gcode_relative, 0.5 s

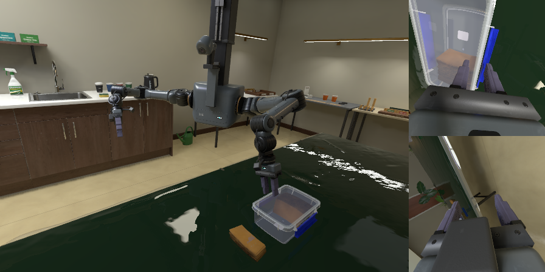R 513 -384 184, 47 56 -68, -48 -49 -73, 76. L 552 481 100, 14 28 -95, -42 -85 -31, 34. Base. Camera 1369 522 606, -86 -38 -34, -42 91 6

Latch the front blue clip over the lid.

T2 G91 G1 X-0.9 Y0.3 Z6.5 A-0.1 B0.0 C0.0 S49.6
